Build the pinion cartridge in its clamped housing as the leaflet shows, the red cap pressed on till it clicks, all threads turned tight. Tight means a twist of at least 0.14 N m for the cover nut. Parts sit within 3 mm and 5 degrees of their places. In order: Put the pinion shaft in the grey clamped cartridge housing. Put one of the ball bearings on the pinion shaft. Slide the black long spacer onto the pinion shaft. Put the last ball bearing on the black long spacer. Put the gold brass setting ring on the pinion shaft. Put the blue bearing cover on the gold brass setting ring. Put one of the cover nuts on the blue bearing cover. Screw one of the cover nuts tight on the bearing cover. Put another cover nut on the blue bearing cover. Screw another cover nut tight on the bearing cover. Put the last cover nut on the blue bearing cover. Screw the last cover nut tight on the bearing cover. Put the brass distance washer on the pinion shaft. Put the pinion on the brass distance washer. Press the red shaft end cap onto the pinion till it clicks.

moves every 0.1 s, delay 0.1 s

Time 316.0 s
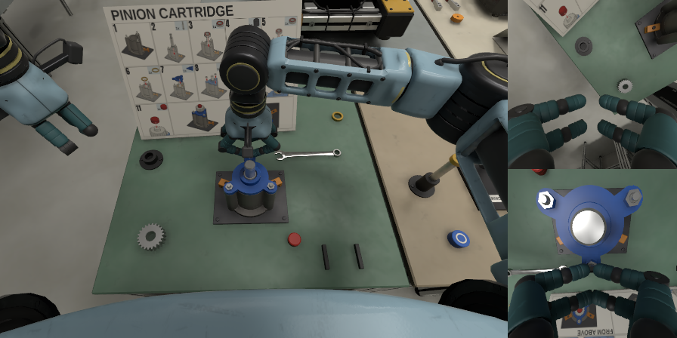C561 R498610321500600500400500510003t519490609i519509609m481505607r481495607e572557303 L426582308500600500581500442014t519515609i519485609m481486609r481514609e375546254

R510500492500570500500
R508500492500559500500
R505500493500537500500
R502500496500517500500
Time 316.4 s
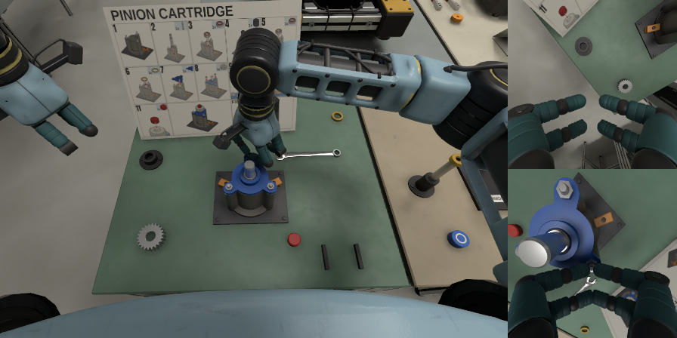C561 R500610320500600500430500572003t519490609i519509609m481505607r481495607e575559302 L426582308500600500581500442014t519515609i519485609m481486609r481514609e375546254

hold
hold
hold
R500500498500497500500t500510492i500485488m500489491r500511491
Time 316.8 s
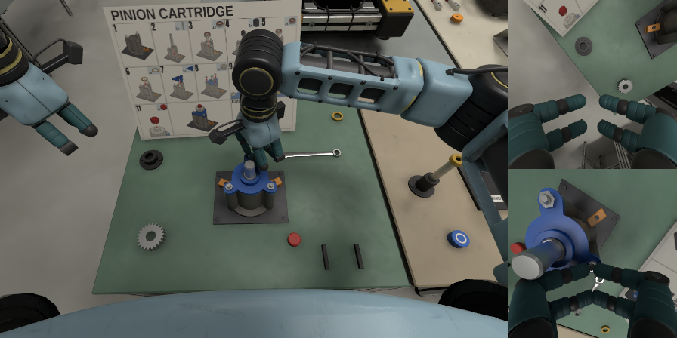C561 R501610319500600500449500586003t519490609i519509609m481505607r481495607e576560302 L426582308500600500581500442014t519515609i519485609m481486609r481514609e375546254

R499500499500491500500t500504497i500495496m500496497r500504497
R497500501500472500500t500499500i500501500m500501500r500499500e496495502
R495500503500452500500t500496500i500504500m500503500r500497500
R492500504500436500500t500495500i500505500m500504499r500496499
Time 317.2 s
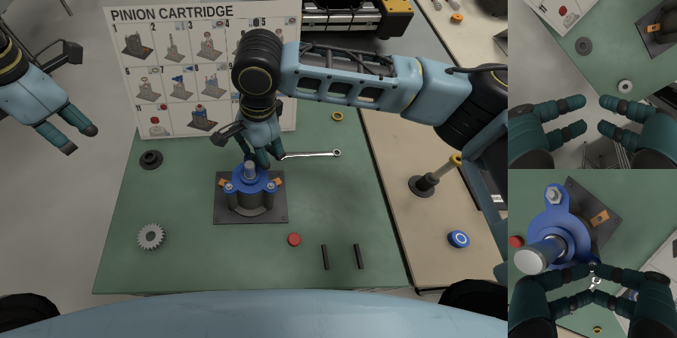C561 R501610319500600500436500577004t519490609i519510609m481506607r481494608e575559302 L426582308500600500581500442014t519515609i519485609m481486609r481514609e375546254

R491500504501430500500m500503499r500497499
R490500503501428500500t500499500m500504500r500495500
R490499501500428500500m500504501r500496501e489493503
R489499498500428500500m500504502r500496502
